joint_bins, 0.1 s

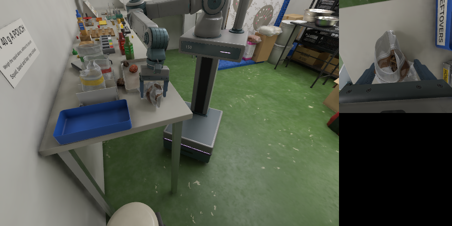R joints 65 96 83 114 73 -82 12, 542 -98 851, 15 -5 -99, 61 -78 13, 88. Torso joints 600. Base. Camera 1029 191 1236, -69 -30 -66, -40 92 0

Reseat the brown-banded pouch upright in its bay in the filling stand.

126 128 128 127 128 128 129 197 128 128 128 128
